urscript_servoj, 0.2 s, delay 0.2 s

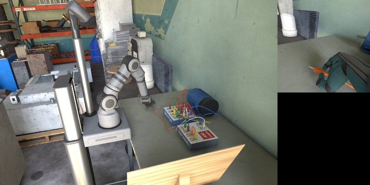R joints -15 36 9 129 137 33 -122, 389 269 15, -20 53 -82, 93 36 0, 1, tips 15 28 90, 16 46 91, 6 37 54. Torso joints 586. Base. Camera 39 -1062 764, 18 89 -41, 97 -23 -6
servoj([-0.2627, 0.6226, 0.1553, 2.2439, 2.3835, 0.5796, -2.1267])
rq_move(251)
set_thumb([0.015, 0.028, 0.090])
set_index([0.016, 0.046, 0.091])
set_middle([0.006, 0.037, 0.054])
set_torso([0.586])
set_base([0.000, 0.000, 0.0000])

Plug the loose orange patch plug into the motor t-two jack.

servoj([-0.2848, 0.2667, 0.1608, 2.2267, 2.1917, 0.1931, -2.0547])
rq_move(254)
set_thumb([0.016, 0.039, 0.085])
set_index([0.018, 0.035, 0.085])
set_middle([0.006, 0.038, 0.052])
